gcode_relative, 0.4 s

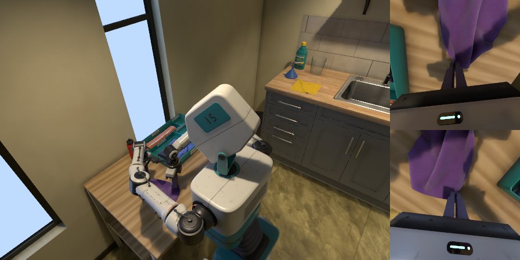R 435 -12 41, 1 3 -100, 47 -88 -3, 5. L 609 63 40, 3 4 -100, -40 92 2, 6. Base. Camera -289 524 1132, 55 -56 -62, -75 -66 -7

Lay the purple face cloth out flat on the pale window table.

T1 G91 G1 X3.3 Y-4.2 Z48.7 A-2.4 B0.1 C4.0 S6.9
T2 G91 G1 X-6.4 Y16.7 Z47.7 A-2.8 B1.1 C8.4 S6.7
